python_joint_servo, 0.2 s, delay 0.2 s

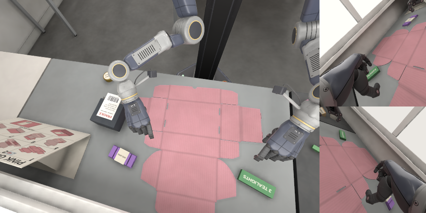R joints -28 39 66 75 15 -78 -75, 595 -173 99, 19 18 -96, 78 57 26, 40, tips 15 9 115, 15 84 116, 6 43 74, -10 40 66, -21 39 59. L joints 54 25 -53 85 46 -53 -32, 570 219 99, 23 -13 -97, -87 41 -26, 40, tips 15 -9 115, 15 -85 116, 6 -43 74, -10 -40 66, -21 -39 59. Torso joints 658. Base. Camera 713 -28 682, -34 -21 -92, -28 95 -11
right.servo_j([-0.482, 0.680, 1.152, 1.309, 0.270, -1.356, -1.300])
right.gripper.move(0.040)
right.move_thumb(0.015, 0.009, 0.115)
right.move_index(0.015, 0.084, 0.116)
right.move_middle(0.006, 0.043, 0.074)
right.move_ring(-0.010, 0.040, 0.066)
right.move_little(-0.021, 0.039, 0.059)
left.servo_j([0.937, 0.437, -0.926, 1.476, 0.802, -0.933, -0.552])
left.gripper.move(0.040)
left.move_thumb(0.015, -0.009, 0.115)
left.move_index(0.015, -0.085, 0.116)
left.move_middle(0.006, -0.043, 0.074)
left.move_ring(-0.010, -0.040, 0.066)
left.move_little(-0.021, -0.039, 0.059)
torso.move(0.658)
base.move(0.000, 0.000, 0.000)

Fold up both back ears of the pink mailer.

right.servo_j([-0.106, 0.818, 1.049, 0.781, 0.324, -1.299, -1.670])
left.servo_j([0.826, 0.464, -0.933, 1.244, 1.050, -0.734, -0.855])
left.move_thumb(0.016, -0.009, 0.115)
left.move_index(0.015, -0.084, 0.116)
